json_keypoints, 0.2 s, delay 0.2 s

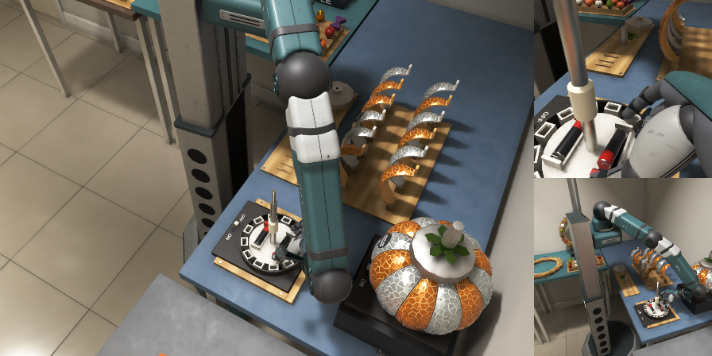R 256 -360 50, -64 7 -77, 12 99 -2, 46, tips 15 6 124, 15 92 125, 6 44 72. Base. Camera 419 -863 978, -23 56 -79, 92 38 0
{"arm": {"points": [332.7, -367.3, 142.6, 252.2, -392.4, 50.9, 260.5, -326.6, 49.7], "thumb": [15.3, 6.5, 124.4], "index": [15.4, 92.1, 124.9], "middle": [6.3, 43.5, 72.2]}, "base": [0.0, 0.0, 0.000]}

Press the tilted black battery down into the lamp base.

{"arm": {"points": [332.8, -367.8, 142.7, 252.6, -391.1, 51.1, 260.4, -328.9, 49.9], "thumb": [15.2, 7.4, 124.4], "index": [15.4, 87.1, 124.9], "middle": [6.3, 43.5, 74.2]}}
